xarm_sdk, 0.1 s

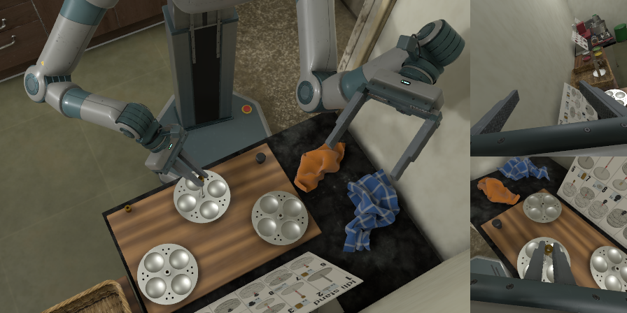R 488 -177 174, 43 49 -76, 75 -66 0, 16. L 706 77 600, 56 -77 -29, -81 -44 -40, 128. Camera 973 -290 1355, -40 17 -90, 31 95 4
right.set_servo_cartesian([487.8, -176.6, 173.7, -180.0, -40.5, 48.7])
right.set_gripper_position(108)
left.set_servo_cartesian([706.3, 77.3, 599.8, -126.6, -60.5, -111.2])
left.set_gripper_position(850)

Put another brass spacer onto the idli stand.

right.set_servo_cartesian([488.9, -176.4, 166.9, -180.0, -39.1, 48.8])
right.set_gripper_position(0)
left.set_servo_cartesian([706.4, 77.4, 599.7, -126.5, -60.5, -111.3])
